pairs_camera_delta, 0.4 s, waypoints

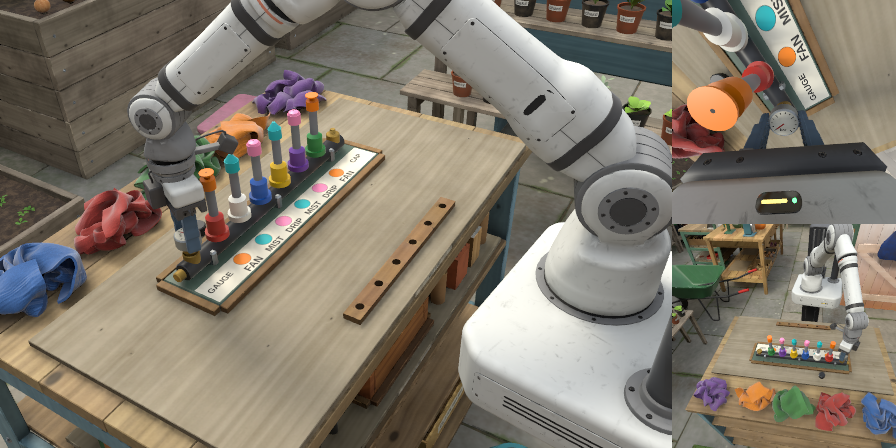R -234 19 1066, 3 80 60, 52 50 -69, 40. Base. Camera 752, -4 -80 -61

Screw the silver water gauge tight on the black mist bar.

position x=+0 y=+0 z=+0 rotation rx=-0.3 ry=+4.0 rz=+2.6 grip=+15 | base forward=+0 left=+0 turn_left=+0.0
